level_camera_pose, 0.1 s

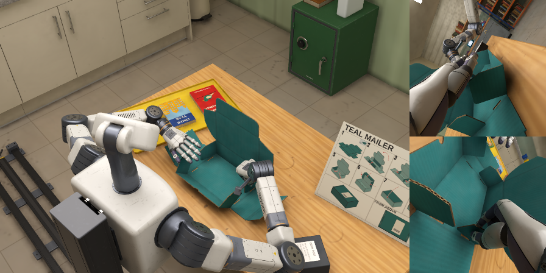R 77 1449 1297, 21 95 21, -61 -4 79, 0, tips 16 42 124, 17 54 125, 7 45 62, -10 43 56, -22 42 51. L -157 1437 1428, 55 81 -21, -40 48 79, 31, tips 55 -104 74, 27 -145 95, 4 -154 102, -17 -145 97, -40 -123 85. Base. Camera 1500, -4 68 73, 100 6 0
R519862574521595521439496579000t500500500i500500500m500500500r500500500l500500500 L461859607555581479460548579031t500500500i500500500m500500500r500500500l500500500 B500500500

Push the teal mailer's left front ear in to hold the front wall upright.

R519863574521596521439496579000t505521491i504479490r500499500 L461864607555581479460548579031i500499499l500500501
